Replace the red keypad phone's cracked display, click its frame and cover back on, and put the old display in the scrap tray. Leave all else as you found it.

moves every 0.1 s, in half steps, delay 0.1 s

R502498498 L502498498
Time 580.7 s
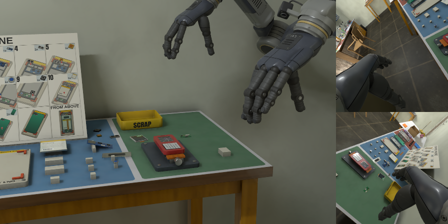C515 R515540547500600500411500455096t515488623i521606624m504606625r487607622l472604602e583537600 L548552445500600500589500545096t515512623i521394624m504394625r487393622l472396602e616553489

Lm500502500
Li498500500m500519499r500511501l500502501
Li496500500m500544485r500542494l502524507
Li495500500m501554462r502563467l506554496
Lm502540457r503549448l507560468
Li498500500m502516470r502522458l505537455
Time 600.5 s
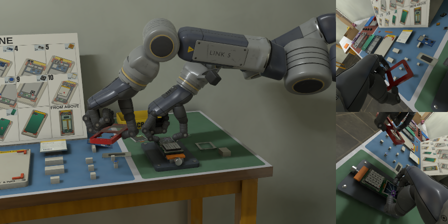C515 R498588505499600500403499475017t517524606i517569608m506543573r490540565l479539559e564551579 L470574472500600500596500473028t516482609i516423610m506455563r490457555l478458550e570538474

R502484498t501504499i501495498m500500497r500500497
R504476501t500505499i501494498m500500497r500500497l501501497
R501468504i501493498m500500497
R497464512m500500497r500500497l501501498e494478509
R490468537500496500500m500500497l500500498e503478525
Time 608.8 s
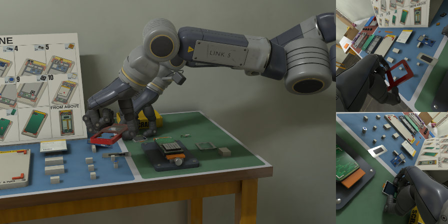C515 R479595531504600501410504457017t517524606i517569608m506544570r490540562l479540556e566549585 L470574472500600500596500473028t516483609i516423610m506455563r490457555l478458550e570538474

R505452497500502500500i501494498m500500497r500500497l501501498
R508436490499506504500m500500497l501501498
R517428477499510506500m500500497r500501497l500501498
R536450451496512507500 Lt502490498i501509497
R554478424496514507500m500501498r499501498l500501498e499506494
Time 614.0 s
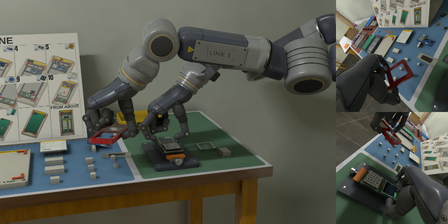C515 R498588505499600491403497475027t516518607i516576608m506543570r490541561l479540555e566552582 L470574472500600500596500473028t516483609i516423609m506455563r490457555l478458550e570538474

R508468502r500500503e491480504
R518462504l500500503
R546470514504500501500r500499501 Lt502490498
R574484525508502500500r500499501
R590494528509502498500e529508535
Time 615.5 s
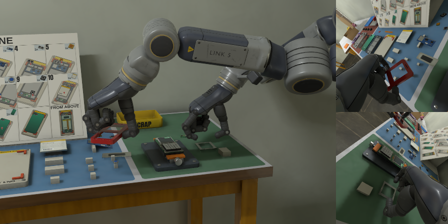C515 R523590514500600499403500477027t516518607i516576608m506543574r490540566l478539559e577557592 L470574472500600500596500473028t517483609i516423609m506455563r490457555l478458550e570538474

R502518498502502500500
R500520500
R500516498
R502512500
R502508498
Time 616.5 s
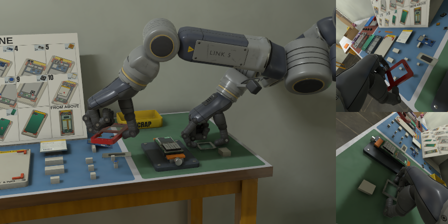C515 R522595514500600500402500479027t516518607i516576607m506543574r490540566l478539559e579559592 L470574472500600500596500473028t517483609i516423609m506455563r490457555l478458550e570538474

Rt501505499i501496500
Rt500505500
Ri500495500
Rt500498500i499500500
Rt500502499i500497499m500500499r500500499
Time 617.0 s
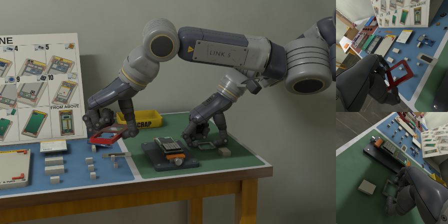C515 R523595514500600500402500479022t516521606i517573607m506543574r490540566l478539559e579559591 L470574472500600500596500473028t515483609i516423609m506455563r490457555l478458550e570538474

Rm500500498r500500498l501500499
R502498500r500500497l501500498
R502488500i500497500m500500498
R502478498t501504499i501495499l500500498
R503468497t501505499i501494498m500500498r500501498e485482501
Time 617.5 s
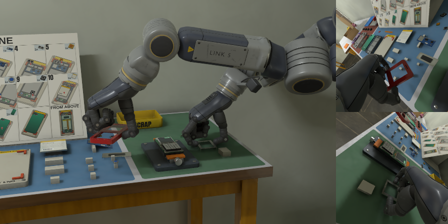C515 R523593515500600500402500479022t516521606i517573607m506543571r490540563l479539557e579559592 L470574472500600500596500473028t515483609i516423609m506455563r490457555l478458550e570538474

R500460498t500506499i501493498e481476502
R495446497498498500500m500501498l500501499e478474499
R485436493494498499500t500507498i501492498r499500499l500501499e474472496
R457452482492498498500t500508498i501491498m500500498r499500498e469474485
R430476472492498498500t501509497i502491497l500500499e463478471
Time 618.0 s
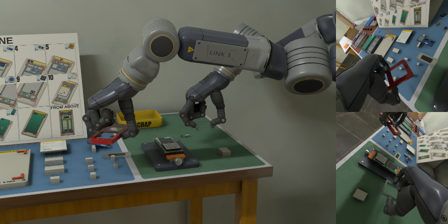C515 R520580513501600497402500478022t517521607i517572608m506544569r490541561l479540555e574553592 L470574472500600500596500473028t515483609i516423609m506455563r490457555l478458550e570538474

R419490467492496498500t501510497i502490496e463482465
R421498470494496499500e467486464 Lt502490498
R438508476494498501500t500511497i501488496m500501499r500501499l501500499e476494468
R459516483t500512496m500501498
R479520491
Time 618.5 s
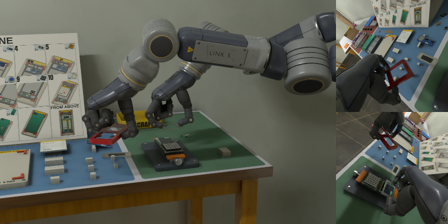C515 R500580506503600491403501475022t517521607i517572608m506544567r490541560l479540554e564548583 L470574471500600500596500474028t516483609i516423609m506455563r490457555l478458550e570538474

R495520497t501514496i502487495r500501499l500501499
hold
R502502500t501515495i503485494m500500499r500501498l500501499
hold
R502500498
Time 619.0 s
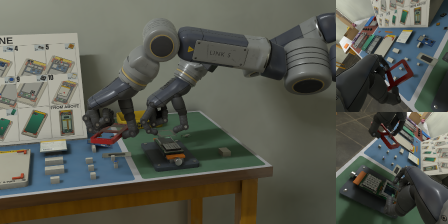C515 R498583505502600491403500476022t517521607i517572608m506545565r490543558l478542553e564550581 L470574472500600500596500473028t517483609i516423609m506455563r490457555l478458550e570538474

Rt501517494i502484493m500500498r500500499l500500499
hold
R502502498503500503500
R502510498509502506500
R503514497509502506500
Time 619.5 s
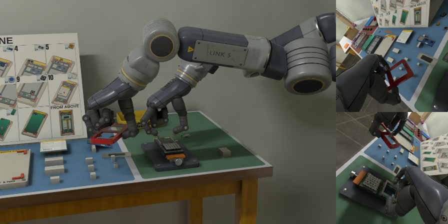C515 R498584505501600493403499476022t517521607i517572608m506545563r490543557l478542552e564550581 L470574472500600500596500473028t517483609i516423609m506455563r490457555l478458550e570538474

R503512497
R502508498
R502508500
R502510498
R502514498
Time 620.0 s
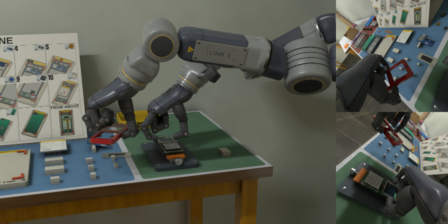C515 R498587505499600495403498476023t516521607i517572608m506545563r490543557l478542552e565551580 L470574472500600500596500473028t517483609i516423609m506455563r490457555l478458550e570538474

R502522498
R502530498
R502532498
hold
R502522498
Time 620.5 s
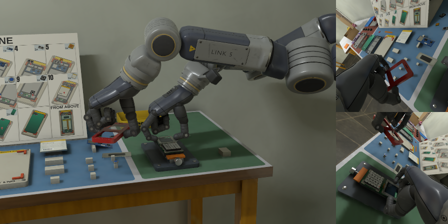C515 R498588505497600495403496476023t516521605i517573607m506545563r490543557l478542552e565552580 L471573472499600500596500473028t517483609i516423609m506455563r490457555l478458550e570538474

R502508498e496494499
R502500498
R502496498
R502496498
hold
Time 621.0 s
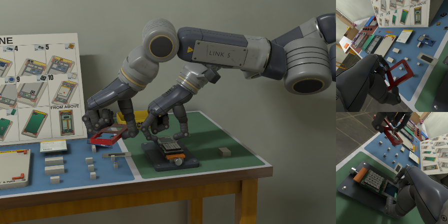C515 R498587505499600496403498476023t516521606i517572608m506545563r490543557l478542552e564551580 L470574472500600500596500474028t517483609i516423609m506455563r490457555l478458550e570538474

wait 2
Rt501509498i502491497
Rt500500499i500499500
Rt500498500i500502500 Lt500491498
Rt499497500i499503500
Rt499496501i499505500
Rt500497500m500499505r500498503l501498502
Rm500499507r500497504l500499502
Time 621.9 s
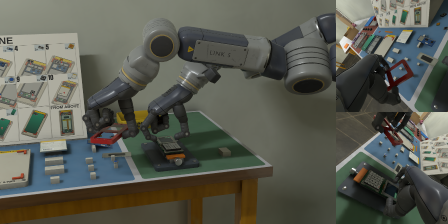C515 R498587505499600495403498476027t516518607i516575608m506545563r490543557l478542552e565551580 L470574472500600500596500473028t516483609i516423609m506455563r490457555l478458550e570538474

Rm500499507r500499506l501498506
R502494500m500500506r500500504
R502486500r500501503
R502474500r500500502l500500502
R500464500m500500501r500500502
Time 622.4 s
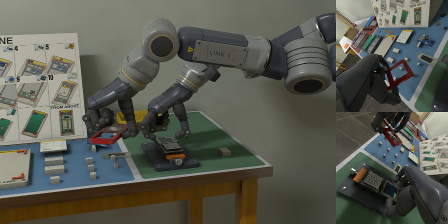C515 R498586505499600496403498476029t516516607i516577608m506543573r490541563l479539558e564550580 L470574472500600500596500473028t516483609i516423609m506455563r490457555l478458550e570538474

R493458513502496500500m500500501
R480458534502488500500r500500501
R468466550502478500500e504474530 L511500507500496500500
R460476561502472500500e508476530 L522502519500490500500
R459482565502468500500e507482524 L538506533500480500500
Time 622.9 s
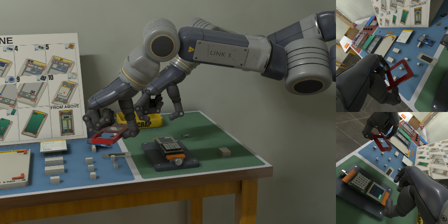C515 R493576512499600497405498467029t516516607i516577608m506543574r490540566l478539559e564544584 L471574472500600500597500475028t516483609i516423609m506455563r490457555l478458550e571538475

R459484565500468500500e504484517 L552508542500472500500
R459482565502468500500 L562512551500468500500e558536560
R459482565504466501500 L564512553500464500500
R460484561502468500500 L563512555500464498500
R461488557502470500500 L563512555500464498500
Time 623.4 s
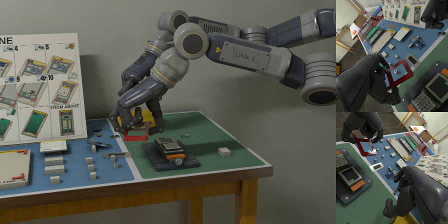C515 R481571531500600498420499440029t516516607i516577608m506543574r490540566l478539559e564539589 L485577485499600500600501501028t516483609i516423609m506455563r490457555l478458550e585548490

R466488550503474503500 L560514550500470498500
R478490536503480503500 L552516542498480500500
R489492522502486500500 L537518529500490500500
R496496507 L519518515
L509514504500500498500
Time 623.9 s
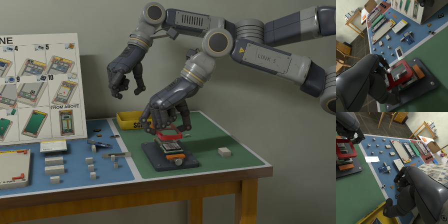C515 R473569543500600499435500424029t516516607i516577608m506543574r490540566l478539559e560534585 L499581498499600500597501524028t516483609i516423609m506455563r490457555l478458550e599556497

L504508501
hold
L502498498
hold
L502502498498500500500
L502514498496498501500
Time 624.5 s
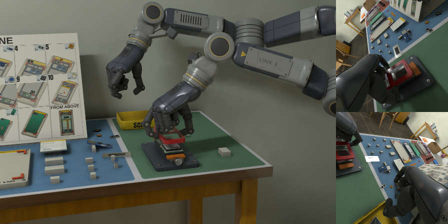C515 R472569543500600500435500424029t516516607i516577608m506543574r490540566l479539559e560534584 L500583498500600500597500524028t516483609i516423609m506455563r490457555l478458550e600557497

L501518496496498501500
L500516498
L502512498
L502508498
L502506498
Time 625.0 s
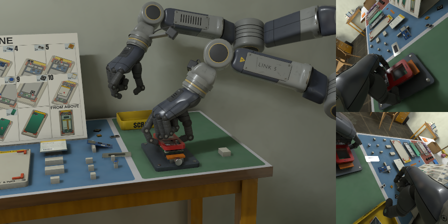C515 R472569543500600500435500424029t516516607i516577608m506543574r490540566l478539559e560534584 L500587498500600497597501525028t516483609i516423609m506455563r490457555l478458550e600558496

L502506498
L502504498
hold
hold
Lt500493499i501508498
